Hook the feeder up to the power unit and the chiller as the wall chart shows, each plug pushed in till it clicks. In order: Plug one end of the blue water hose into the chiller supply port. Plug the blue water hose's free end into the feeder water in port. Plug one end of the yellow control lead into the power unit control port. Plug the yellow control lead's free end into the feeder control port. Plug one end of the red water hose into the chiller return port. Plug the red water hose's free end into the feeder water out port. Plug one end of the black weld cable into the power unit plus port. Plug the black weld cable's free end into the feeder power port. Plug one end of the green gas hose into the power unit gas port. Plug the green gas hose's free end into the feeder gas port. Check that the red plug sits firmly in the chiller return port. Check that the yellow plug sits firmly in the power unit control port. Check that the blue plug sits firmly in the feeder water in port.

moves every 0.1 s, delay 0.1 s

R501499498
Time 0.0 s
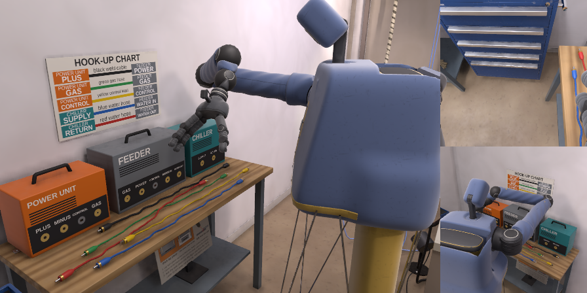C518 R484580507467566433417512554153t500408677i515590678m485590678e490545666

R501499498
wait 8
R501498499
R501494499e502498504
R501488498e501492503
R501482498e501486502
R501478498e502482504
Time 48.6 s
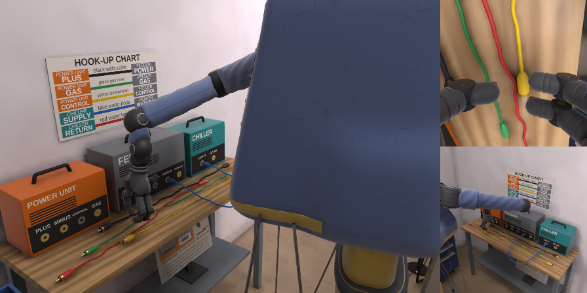C518 R422658532486599494570506428029t500474659i515524660m485525660e501548618

R496519486499491497500
R498517490500495499500
R499511495
hold
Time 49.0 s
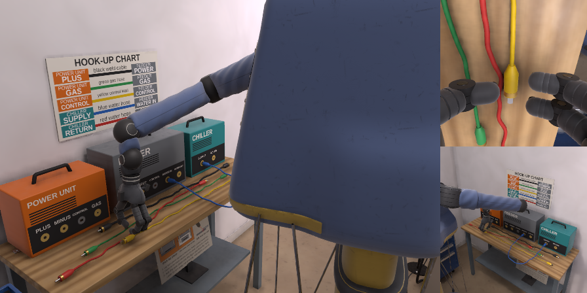C518 R420666526493599490579500439029t500474659i515524660m485525660e494553613

R501499499
hold
Rt500503500i500499500m500499500
R499499500t500507500i500491500m500491500
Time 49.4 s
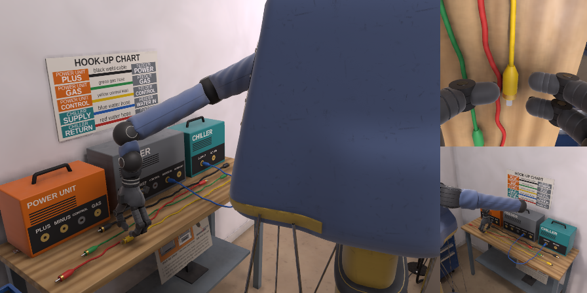C518 R420668526493599491579500439029t500474659i515524660m485525660e494554612

R497499501501500499500i500489500m500489500
R496499502502500498500i500495500m500495500
R495499502503500498500t500502500i500495500m500495500
R495500502503500498500t500502500
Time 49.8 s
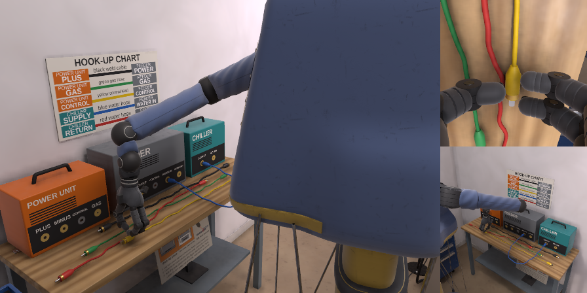C518 R419668526494599492579500439014t500480659i515516660m485516660e493553611

R496500501503500498500t500503500
R496500501503500498500t500500499i500499500e488493495
R496500502503499498500t500502499i500498499m500498499e486491494
R496501502503499498500t500503500i500501500m500500499e487492494
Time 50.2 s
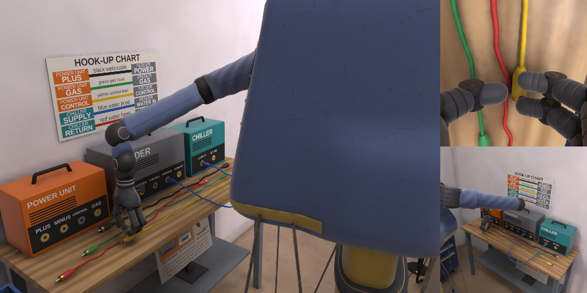C518 R417668528497600495579500439009t500482659i515513660m485513660e488552609

R497502501t500502499i500499499m500499499e490494495
R499503500t500503498i500498499m500498499e494496497
R501504499t500501500i500500501m500501500e498498499
R501505499i500501501m500501501e498498499
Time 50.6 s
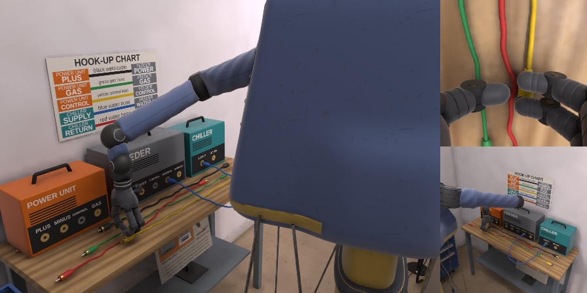C518 R416670529499600498580500440005t500485657i515512659m485512659e484549607

R500505499e499502498
R500504499
R501505499
R501506499
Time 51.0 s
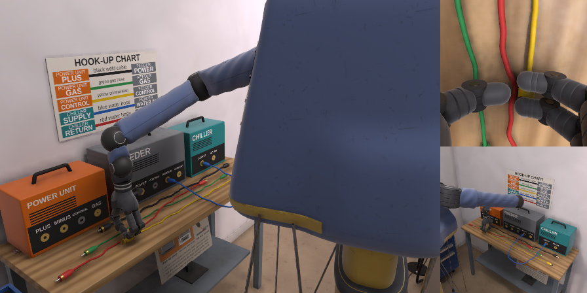C518 R416672529499600498580500440005t500485658i515513660m485512659e483549607

R501498499
Ri500503502m500504503
Rm500504503
Ri500501500m500502501
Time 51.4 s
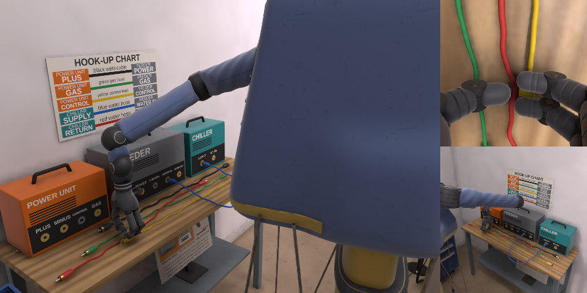C518 R416672529499600498580500440005t500485658i515513660m485512659e483549607

Rm500502502
hold
R501500498
R505501495501500500500
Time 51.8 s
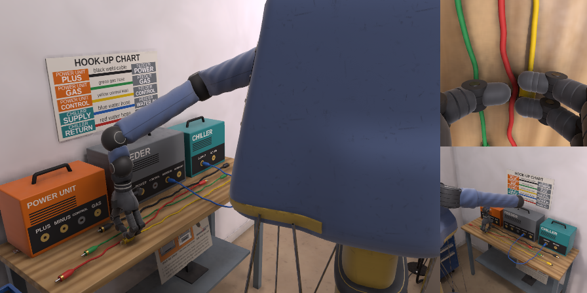C518 R416672529499600498580500440006t500485658i515514660m485513659e484549607

R508501493m500503502
R510502491
R510502492m500504503
R510501492i500500501
